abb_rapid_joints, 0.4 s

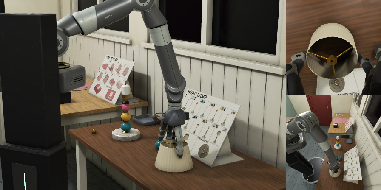R joints 52 60 -2 103 1 20 -101, 364 -406 90, 0 0 -100, 80 61 0, 126, tips 0 -79 176, 30 112 167, 0 70 178, -30 111 168. Torso joints 904. Base. Camera -1378 -1000 749, 90 38 -23, 39 -92 0
MoveAbsJ [51.6,59.7,-1.9,103.4,1.3,19.6,-100.8], vmax, fine, tool0;
g_MoveTo 125.7;
Set_thumb [0.0,-78.9,176.1];
Set_index [30.3,111.9,166.8];
Set_middle [0.0,70.1,178.4];
Set_ring [-30.3,110.7,168.4];
Set_torso [904.3];
Set_base [0.0,0.0,0.0];

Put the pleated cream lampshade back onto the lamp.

MoveAbsJ [47.7,52.2,-3.5,107.1,2.1,24.0,-102.3], vmax, fine, tool0;
g_MoveTo 110.8;
Set_thumb [0.0,-62.2,178.4];
Set_index [30.3,99.0,174.2];
Set_middle [0.0,44.9,178.8];
Set_ring [-30.3,101.7,173.5];
